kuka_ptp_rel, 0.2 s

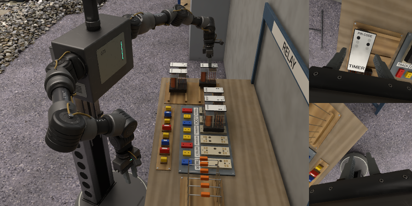R joints 100 50 -124 130 -65 -21 -3, 407 -336 267, 15 -3 -99, -20 -98 0, 30. L joints 69 76 -104 43 -55 21 -92, 342 811 199, 9 4 -99, 38 -92 0, 71. Torso joints 905. Base. Camera 896 -1016 1255, -38 71 -60, 89 46 -3

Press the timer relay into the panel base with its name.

L: PTP_REL {A1 -0.02, A2 -0.06, A3 -0.04, A4 -0.12, A5 0.01, A6 0.08, A7 -0.03}
